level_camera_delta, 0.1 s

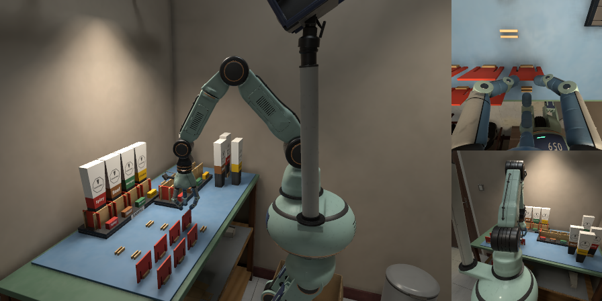R -158 581 1128, 1 100 0, 75 0 66, 30, tips 0 -23 147, 20 11 147, -20 12 146. Base. Camera 693, 0 29 96, 100 -1 0

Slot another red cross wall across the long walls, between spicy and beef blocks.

R499507500500500500501t500500500i500500500m500500500 B500500500
